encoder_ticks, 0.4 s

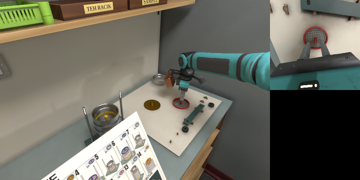R joints 16 11 97 0 72 -50, 729 -196 863, 0 1 -100, -56 83 0, 33. Base. Camera 252 413 1407, 71 -43 -56, -54 -84 -3
2235,2173,3151,2051,2867,1474,33,0,0,2048

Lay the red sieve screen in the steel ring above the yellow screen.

2233,2172,3152,2051,2866,1476,33,0,0,2048
